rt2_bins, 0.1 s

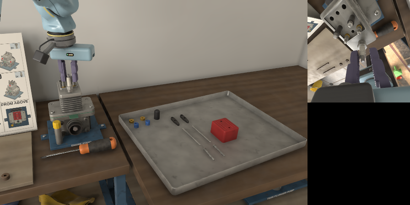R 530 -187 199, 1 0 -100, -40 -92 0, 18. Base. Camera -201 -146 507, 81 -33 -48, -36 -93 3

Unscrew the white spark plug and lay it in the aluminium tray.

0 128 127 128 128 128 86 191 128 128 128
